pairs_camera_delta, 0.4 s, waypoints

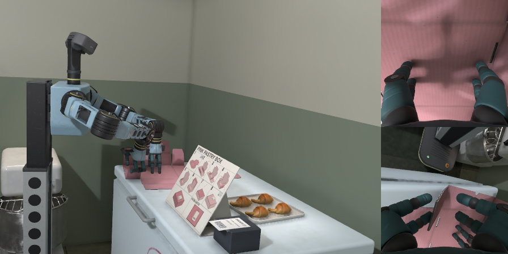R -274 204 1979, -32 83 45, -45 -56 70, 37, tips 19 -27 111, 19 26 111, -19 26 111, -19 -27 111. L -189 213 2190, -6 98 17, -21 -18 96, 112, tips 19 66 131, 19 -67 131, -19 -67 131, -19 66 131. Base. Camera 612, 6 -98 -17

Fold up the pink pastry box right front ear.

R: position x=-7 y=-24 z=+71 rotation rx=+3.0 ry=+16.4 rz=+6.7 grip=-1 thumb thumb_x=+0 thumb_y=+0 thumb_z=-1 index index_x=+0 index_y=+0 index_z=+0 middle middle_x=+0 middle_y=+0 middle_z=-1 ring ring_x=+0 ring_y=+0 ring_z=-1 | L: position x=-1 y=+8 z=+1 rotation rx=+0.0 ry=-0.2 rz=+0.3 grip=-10 thumb thumb_x=+0 thumb_y=-3 thumb_z=+2 index index_x=+0 index_y=+5 index_z=+2 middle middle_x=+0 middle_y=+3 middle_z=+1 ring ring_x=+0 ring_y=-6 ring_z=+2 | base forward=+0 left=+0 turn_left=+0.0
